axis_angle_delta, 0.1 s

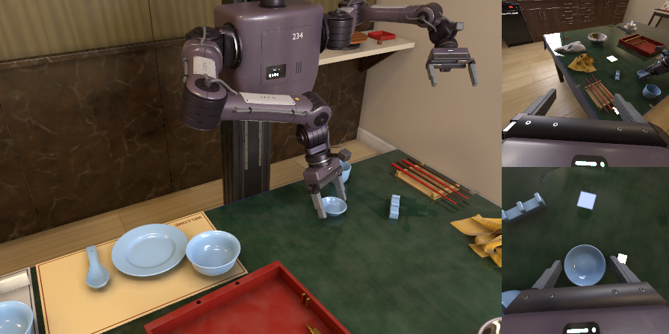R 433 -26 18, 38 14 -91, 35 -94 1, 92. L 350 481 250, 74 -46 -50, -54 -84 -3, 110. Base. Camera 1118 -652 695, -75 41 -53, 48 88 0

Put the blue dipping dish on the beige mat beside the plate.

right position: 0.0 0.0 0.0; gripper: 6.8
left position: 0.0 0.0 0.0; rotation: 0.68 -0.73 -0.08 0.1
base: 0.0 0.0 0.0
